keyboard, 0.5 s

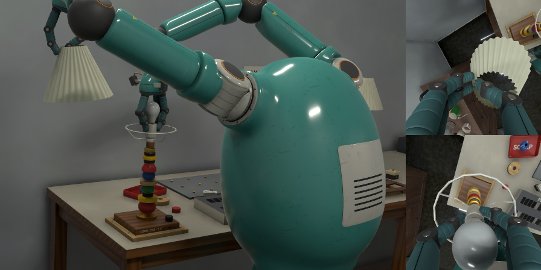R -124 304 1617, -1 100 0, 56 0 83, 20, tips 0 -19 145, 12 18 147, -12 18 147. L -336 99 1445, -21 98 -2, 97 22 9, 0, tips 0 8 145, 12 -6 147, -12 -6 147. Base. Camera 601, 1 19 98, 100 -7 0

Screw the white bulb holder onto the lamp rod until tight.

R> f1 s1 e1 z14 thumb 0 -15 3 index 0 14 1 middle 0 13 1
